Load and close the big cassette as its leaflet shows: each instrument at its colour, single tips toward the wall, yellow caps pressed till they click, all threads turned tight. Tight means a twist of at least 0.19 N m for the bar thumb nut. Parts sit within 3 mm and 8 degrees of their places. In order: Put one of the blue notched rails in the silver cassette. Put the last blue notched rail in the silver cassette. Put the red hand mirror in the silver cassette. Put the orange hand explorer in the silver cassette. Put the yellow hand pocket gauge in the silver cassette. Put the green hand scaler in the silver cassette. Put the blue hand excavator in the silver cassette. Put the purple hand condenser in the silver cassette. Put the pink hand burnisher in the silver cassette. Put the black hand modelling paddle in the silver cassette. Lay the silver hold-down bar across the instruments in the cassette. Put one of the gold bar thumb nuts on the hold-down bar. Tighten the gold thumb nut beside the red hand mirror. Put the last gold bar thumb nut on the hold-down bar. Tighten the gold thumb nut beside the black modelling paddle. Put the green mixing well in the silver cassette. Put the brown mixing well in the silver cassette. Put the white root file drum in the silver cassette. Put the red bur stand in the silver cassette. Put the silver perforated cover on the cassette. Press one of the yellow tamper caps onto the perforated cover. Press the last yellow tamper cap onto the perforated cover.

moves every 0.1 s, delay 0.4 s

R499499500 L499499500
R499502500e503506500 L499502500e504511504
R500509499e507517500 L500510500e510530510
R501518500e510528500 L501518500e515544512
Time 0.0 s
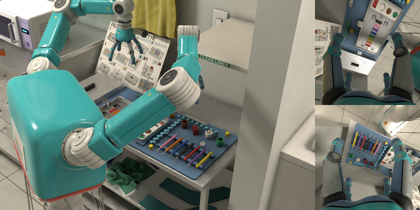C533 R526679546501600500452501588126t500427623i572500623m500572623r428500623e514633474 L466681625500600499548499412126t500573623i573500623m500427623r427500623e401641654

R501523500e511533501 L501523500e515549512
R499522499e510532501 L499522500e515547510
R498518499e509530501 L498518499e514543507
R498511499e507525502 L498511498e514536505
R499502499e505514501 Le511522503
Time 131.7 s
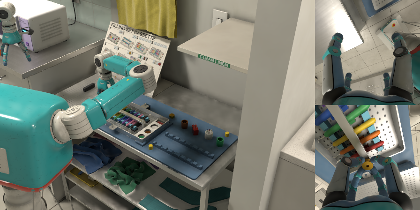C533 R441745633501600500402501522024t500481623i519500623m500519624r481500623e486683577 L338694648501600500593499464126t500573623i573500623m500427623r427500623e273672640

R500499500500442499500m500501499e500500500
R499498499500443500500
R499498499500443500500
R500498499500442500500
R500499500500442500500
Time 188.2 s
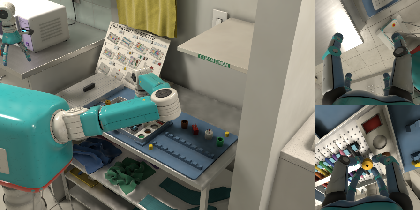C533 R484745598500600500482500402030t500478623i522500623m500522623r478500623e508682530 L338694648501600500593499464126t500573623i573500623m500427623r427500623e273672640

R500499499500442500500
R500499499500442500500
R499498500500442500500
R500499499500443500500e500500500
R500499499501443500500
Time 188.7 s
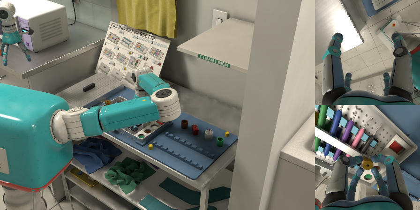C533 R484745598500600500579500439030t500478623i522500623m500522623r478500623e508683530 L338694648501600500593499464126t500573623i573500623m500427623r427500623e273672640

R499498499501442500500
R500499499500442500500
R500499500500442500500e500500501
R500499500500442500500
R500498499501443499500
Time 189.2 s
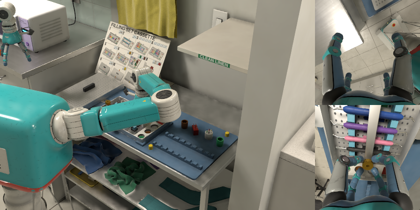C533 R484745598500600500591500541030t500478623i522500623m500522623r478500623e508683530 L338694648501600500593499464126t500573623i573500623m500427623r427500623e273672640

R500498499501443499500
R500498500500446500500e500499500
R499499500500466500500
R499499500500488500500
hold
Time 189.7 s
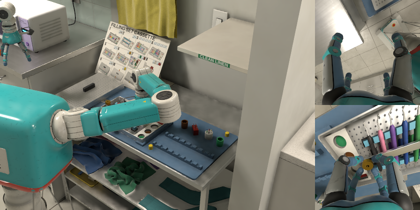C533 R484745598501600501506499600030t500478623i522500623m500522623r478500623e508684529 L338694648501600500593499464126t500573623i573500623m500427623r427500623e273672640

hold
R500498499500502500500t500503500i496500500m500495499r504500500
R500498499500505500500t500504500
R500498499500513500500i496500500m500495500r504500500
R500498499500522499500t500504500i495500500m500496500r505500500
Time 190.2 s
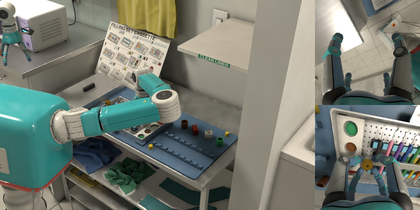C533 R484745598500600500476500597030t500478623i522500623m500522623r478500623e508684530 L338694648501600500593499464126t500573623i573500623m500427623r427500623e273672640

R500498499500537499500t500504500m500501500r505500500
R500499499500550500500t500499500i499500499m500498499r501500499
R500499499500557500500t500503498i493500496m500490496r507500496
R500499500500558500500t500508496i486500493m500484493r513500493
R500499499500558500500t500511495i483500491m500482491r516500492e499496501
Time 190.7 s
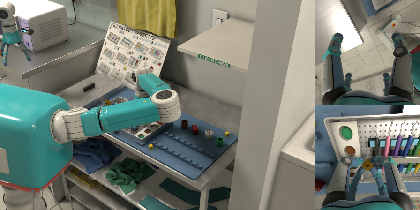C533 R484745598501600500511500599022t500483623i518500624m500519624r482500624e508684530 L338694648501600500593499464126t500573623i573500623m500427623r427500623e273672640

R500498499500558500500i484500492
R500498499501558500500r514500493
R500498499501558500500
R500498499500558500500
R500498499500558500500
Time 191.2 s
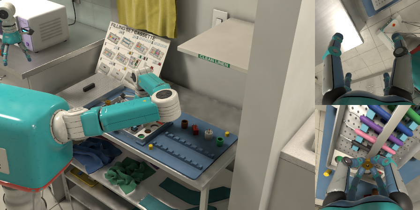C533 R484745598501600499593499537019t500484622i517500623m500516623r484500622e508683530 L338694648501600500593499464126t500573623i573500623m500427623r427500623e273672640

R500498499500559500500e499495500
R500498499500559500500
R500498499500558500500
R500498499500558500500
R500498499500558500500
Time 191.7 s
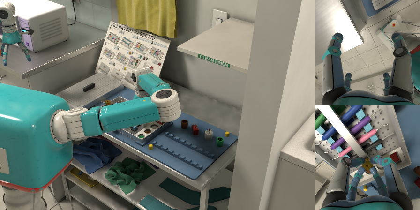C533 R484745598501600500575499434019t500484622i517500623m500516623r484500622e508682530 L338694648501600500593499464126t500573623i573500623m500427623r427500623e273672640

R500498499500558500500
R500498499500558499500
R500499499500558499500
R500499499500558500500e499495500
R500498499500558500500
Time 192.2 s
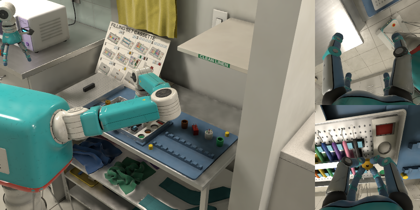C533 R484745598500600500476500403019t500484623i516500623m500516623r484500622e508682530 L338694648501600499593499464126t500573623i573500623m500427623r427500623e273672640

R500498499500558500500
R500499499500558500500
R500499499500558500500
R500498499500558500500
R500498499500558500500
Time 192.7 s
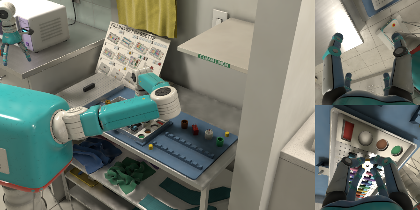C533 R484745598501600500403501476019t500484622i516500623m500516623r484500622e507681530 L338694648501600499593499464126t500573623i573500623m500427623r427500623e273672640

R500499499500555500500
R499499499500534500500
R500498499500512500500
hold
hold
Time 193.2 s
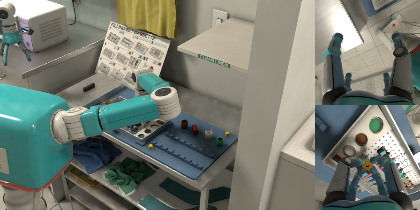C533 R484745598501600500433501574019t500484622i516500623m500516623r484500622e507681530 L338694648501600500593499464126t500573623i573500623m500427623r427500623e273672640

R500498499500499500500t500508496i488500494m501488494r511500495
R499498499500496500500t500503499i496500499m500496499r504500499e499496501
R499499499500487500500t500499500i501500500m500501500r499500500
R500499499501476500500t500498500i502500500m500502500r498500500
R500499499500461500500t500497500i503500500m500503500r497500500
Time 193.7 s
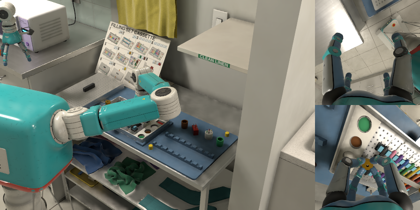C533 R484745598501600500441501581019t500484622i516500623m500517623r484500622e507681530 L338694648501600500593499464126t500573623i573500623m500427623r427500623e273672640

R500499499500448500500
R499499499500443500500
R500498499500442500500t500499500i501500500m500502500
R500498500500442500500t500499500i502500500r499500500e500499500
R499499500500442500500t500498500
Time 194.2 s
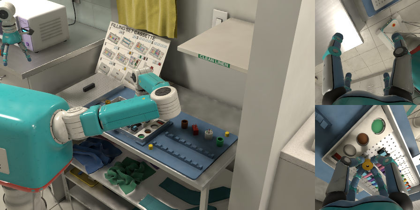C533 R484745598501600500406501535026t500480623i520500623m500520623r480500623e507681530 L338694648501600500593499464126t500573623i573500623m500427623r427500623e273672640

R499498499500442500500r499500500
R500498499500443500500r499500500
R500499499501443500500
R500499499501442500500e500499498
R500499499500442500500
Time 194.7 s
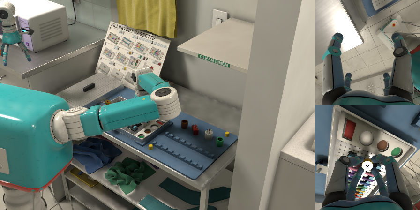C533 R484745598501600499426500433030t500478623i522500623m500522623r479500623e507681530 L338694648501600500593499464126t500573623i573500623m500427623r427500623e273672640

R499498500500442500500
R499498500500442500500
R500498499500442500500
R500499499500443500500e500499499
R500499499500443500500
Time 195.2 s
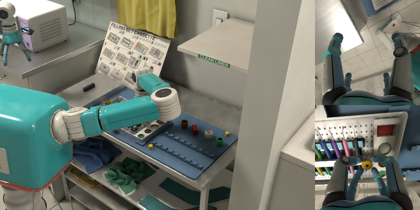C533 R484745598501600500525500403030t500478623i522500623m500522623r478500623e508682530 L338694648501600500593499464126t500573623i573500623m500427623r427500623e273672640

R500498499500442500500
R500499499500442500500
R500499500500442500500
R500499500500442500500e500499500
R499498499500442500500
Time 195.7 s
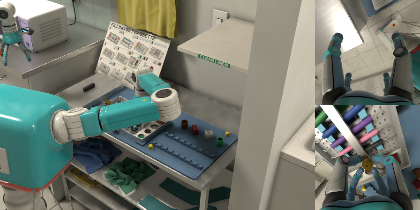C533 R484745598501600500597499477030t500478623i522500623m500522623r478500623e508683530 L338694648501600500593499464126t500573623i573500623m500427623r427500623e273672640

R499498499500442500500
R500499499500443500500
R500499500500443500500
R500498499500442500500
R500499499500446500500e500500500
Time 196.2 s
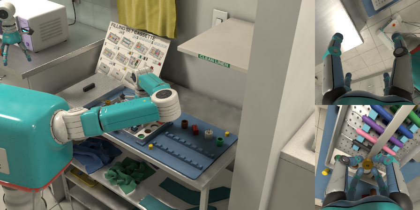C533 R484745598501600500565500576030t500478623i522500623m500522623r478500623e508683530 L338694648501600500593499464126t500573623i573500623m500427623r427500623e273672640

R500499499500466500500
hold
hold
hold
R499499500500502500500t500504500i495500500m500494500r505500500
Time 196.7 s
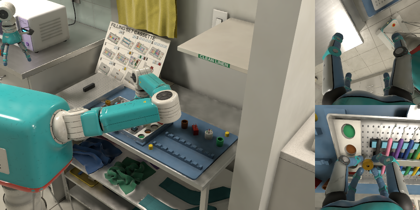C533 R485745598501600500477500597030t500478623i522500623m500522623r478500623e508684530 L338694648501600500593499464126t500573623i573500623m500427623r427500623e273672640

R499499500500505500500
R500498500500512500500t500504500i495500500m500494499r505500500
R500498500501522500500t500504500i495500500m500496499r505500500
R499498499501537500500t500505500i499500499m500499499r500500499
R499499499500550500500t500508496i487500493m500486493r513500493
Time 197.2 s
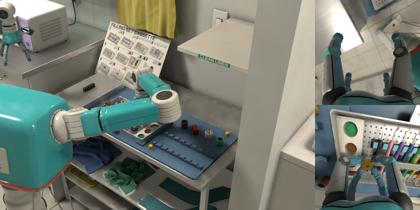C533 R484745598501600500479500598024t500481623i519500623m500519624r481500623e508684530 L338694648501600500593499464126t500573623i573500623m500427623r427500623e273672640

R500499500500557500500t500516491i476500485m500474485r525500485e499497502
R500498500500558500500t500516490i476500485m500473484r526500485
R500498499500558500500m500475485r524500486
R500498499500558500500t500516490i476500485m500474484r525500484
R499497499500558500500
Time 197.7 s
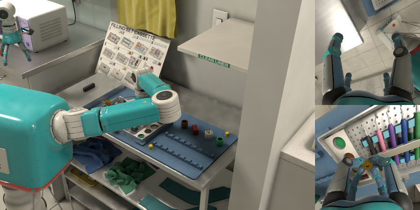C533 R484746598501600500551500586019t500484623i516500622m500516623r483500623e508683530 L338694648500600500593499464126t500573623i573500623m500427623r427500623e273672640

R499497499501558500500
R500498499501558500500e499496500
R500497499500558500500
R499497500500558500500 L499499499
R499498500500558500500
